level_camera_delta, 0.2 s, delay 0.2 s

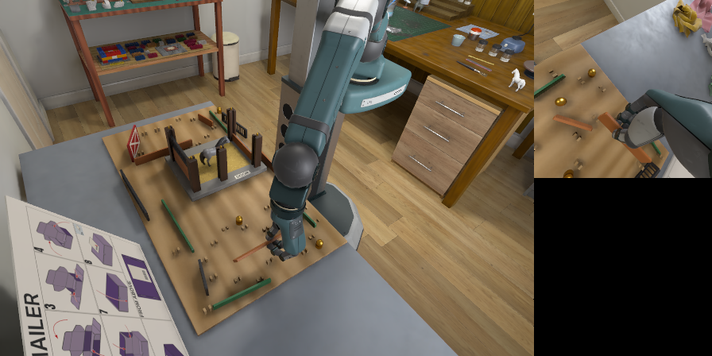R 46 581 390, -43 83 37, 48 55 -68, 0, tips 15 40 124, 23 55 125, 7 55 125. Base. Camera 653, 4 70 71, 100 -6 0

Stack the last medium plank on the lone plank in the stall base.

R472484582491530501500t502518493i498489496m499491496 B500500500
